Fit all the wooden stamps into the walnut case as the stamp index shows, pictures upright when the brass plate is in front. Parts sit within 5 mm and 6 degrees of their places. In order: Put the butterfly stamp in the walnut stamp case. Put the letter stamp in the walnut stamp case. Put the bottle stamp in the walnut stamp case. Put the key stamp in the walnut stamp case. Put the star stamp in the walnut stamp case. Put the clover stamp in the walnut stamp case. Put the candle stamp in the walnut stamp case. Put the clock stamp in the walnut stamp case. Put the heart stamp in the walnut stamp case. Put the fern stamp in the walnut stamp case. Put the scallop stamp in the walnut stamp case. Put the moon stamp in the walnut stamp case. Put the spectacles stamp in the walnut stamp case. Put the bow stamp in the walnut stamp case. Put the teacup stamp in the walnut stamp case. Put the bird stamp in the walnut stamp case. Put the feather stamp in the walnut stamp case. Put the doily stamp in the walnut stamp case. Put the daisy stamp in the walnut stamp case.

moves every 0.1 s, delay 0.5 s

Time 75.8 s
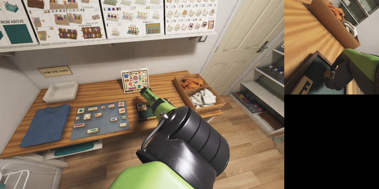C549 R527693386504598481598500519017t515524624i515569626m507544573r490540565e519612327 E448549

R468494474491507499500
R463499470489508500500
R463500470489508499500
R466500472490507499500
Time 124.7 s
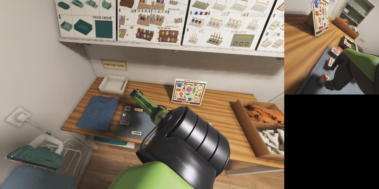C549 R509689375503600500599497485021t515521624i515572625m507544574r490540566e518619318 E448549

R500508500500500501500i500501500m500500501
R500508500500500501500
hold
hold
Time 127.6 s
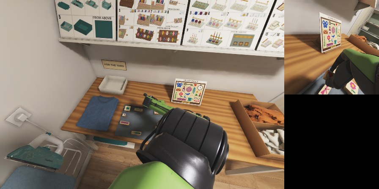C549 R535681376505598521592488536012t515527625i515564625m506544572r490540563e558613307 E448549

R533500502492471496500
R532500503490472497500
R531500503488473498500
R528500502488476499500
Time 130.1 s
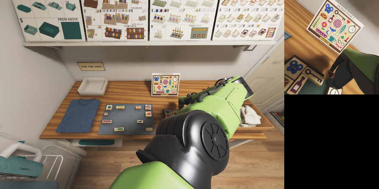C548 R575682378502600492499508600012t515527625i515564625m506544572r490540563e579570320 E448549

hold
hold
hold
R499504502502500501500
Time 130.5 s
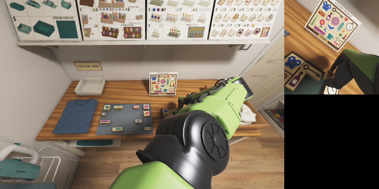C549 R576682377503600492499508600012t515527625i515564625m506544572r490540563e582569318 E448549

R500508502503500503500
R501511500504500503500
R500512500504500502500
R499512500503500501500
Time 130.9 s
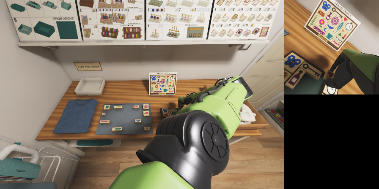C549 R576682378503600492499508600012t515527625i515564625m506544572r490540563e581569319 E448549

R499511499502500501500
R500510499502500500500
R500509498
R500507499501500500500
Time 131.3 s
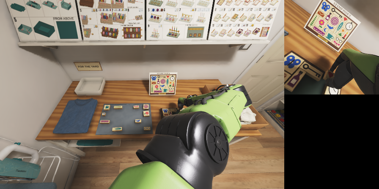C549 R575686378499600497499503600012t515527625i515564625m506544572r490540563e582578313 E448549

R499506500502500500500
R500506501
R500505501
hold
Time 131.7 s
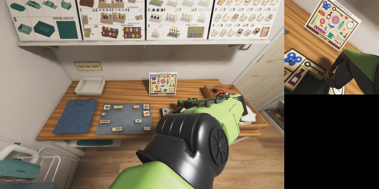C549 R576690378499600499499501600012t515527625i515564625m506544572r490540563e582584309 E448549

hold
hold
Rt500501500i500499500
Rt500501500i500499500
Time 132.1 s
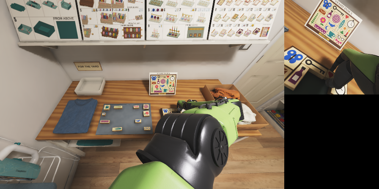C549 R576693378499600501499499600012t515527625i515564625m506544572r490540563e581588308 E448549

Rt500498500i500502500
Rt500497500i500503500
Rt500497500i500503500
hold
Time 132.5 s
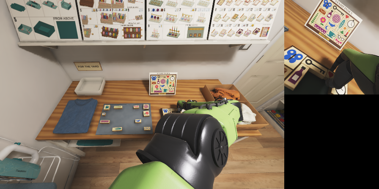C549 R576693378499600501499499600012t515527625i515564625m506544572r490540563e581588308 E448549

Ri500502500m500500502r500500501
Rt500501500r500500502
R499495500499500500500
R500487500498500500500m500500501
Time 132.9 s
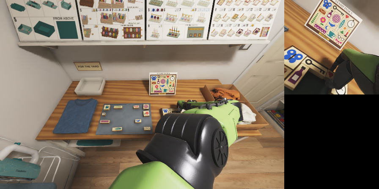C549 R576693378499600501499499600017t515524625i515567625m506544572r490540563e581588308 E448549

R495482501497501499500r500500501
R484481501498503498500
R471486501501505498500
R459493500504507499500
R453498500506508499500
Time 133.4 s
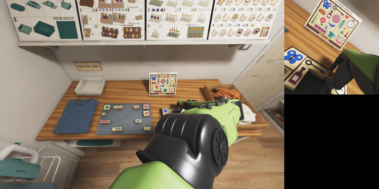C549 R576690378499600500499500600017t515525625i515569625m506544573r490540565e582585309 E448549

R451500500507508500500
R449500501506508500500
R449500502504508499500
R449500503502508499500
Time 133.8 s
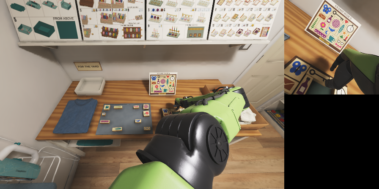C549 R562685379501600502508498600016t515525625i515569625m506544574r490540566e582578314 E448549

R450500503500508500500
R454500503498507500500
R460500502497506501500
R466500502497504501500
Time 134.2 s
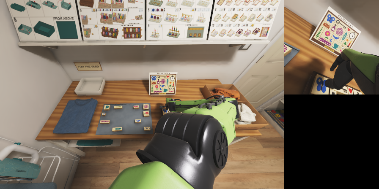C549 R540685380503599510520490597016t515525625i515569625m506544574r490540566e577593309 E448549

R472500502497503501500
R481499501498502501500
hold
R499500500
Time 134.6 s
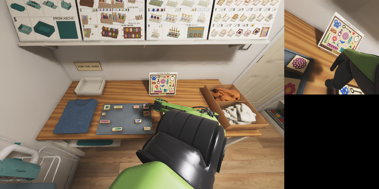C549 R523685381504600507529492595016t515525625i515569625m506544574r490540566e564609306 E448549

hold
hold
B502500504
B508500516
